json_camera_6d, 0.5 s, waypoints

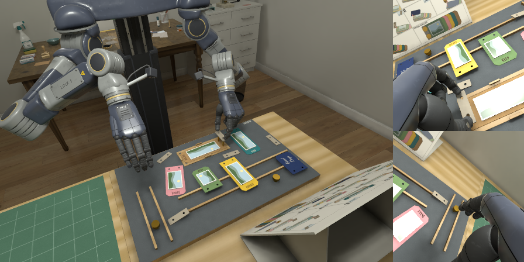R -147 52 619, 6 79 62, 44 53 -72, 96, tips 15 -12 123, 21 106 124, 4 106 125, -13 107 122, -28 104 102. L 88 2 797, -19 84 51, -44 -54 72, 24, tips 15 -21 124, 15 -76 126, 6 -45 63, -10 -42 56, -22 -42 51. Base. Camera 571, -6 -79 -61
{"right": {"position": [-0.147, 0.052, 0.619], "rotation": [0.896, -0.316, 0.311, 0.439, 0.532, -0.724], "gripper": 0.096, "thumb": [0.015, -0.012, 0.123], "index": [0.021, 0.106, 0.124], "middle": [0.004, 0.106, 0.125], "ring": [-0.013, 0.107, 0.122], "little": [-0.028, 0.104, 0.102]}, "left": {"position": [0.088, 0.002, 0.797], "rotation": [-0.876, 0.084, -0.474, -0.441, -0.535, 0.720], "gripper": 0.024, "thumb": [0.015, -0.021, 0.124], "index": [0.015, -0.076, 0.126], "middle": [0.006, -0.045, 0.063], "ring": [-0.010, -0.042, 0.056], "little": [-0.022, -0.042, 0.051]}, "base": [0.000, 0.000, 0.000]}

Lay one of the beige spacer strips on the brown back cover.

{"right": {"position": [-0.147, 0.052, 0.619], "rotation": [0.896, -0.316, 0.311, 0.439, 0.531, -0.725], "gripper": 0.096, "thumb": [0.015, -0.012, 0.123], "index": [0.021, 0.106, 0.124], "middle": [0.004, 0.106, 0.125], "ring": [-0.013, 0.107, 0.122], "little": [-0.028, 0.104, 0.102]}, "left": {"position": [0.089, 0.007, 0.803], "rotation": [-0.855, 0.014, -0.518, -0.444, -0.535, 0.719], "gripper": 0.009, "thumb": [0.016, -0.031, 0.122], "index": [0.016, -0.067, 0.124], "middle": [0.006, -0.045, 0.063], "ring": [-0.010, -0.042, 0.056], "little": [-0.022, -0.042, 0.050]}, "base": [0.000, 0.000, 0.000]}
